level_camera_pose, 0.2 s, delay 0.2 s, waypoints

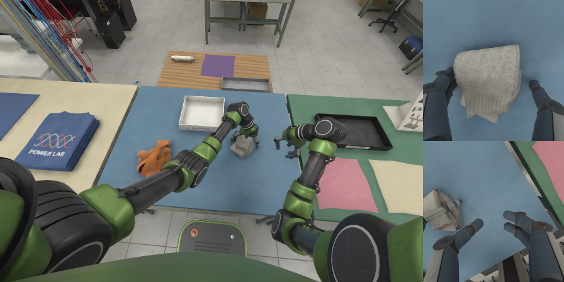R 325 664 355, 0 100 0, 76 0 -64, 34, tips 0 -26 145, 12 25 147, -12 25 146. L 182 782 470, 0 100 0, 92 0 -40, 126, tips 0 72 145, 12 -71 147, -12 -71 146. Base. Camera 1601, 0 85 52, 100 0 0
R581666339500600500576500436034t500500500i500500500m500500500 L546696367500600500592500460126t500500500i500500500m500500500 B500500500

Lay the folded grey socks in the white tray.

Rm500501500 L545696367500600500592500460092t500474504i500518504m500520504
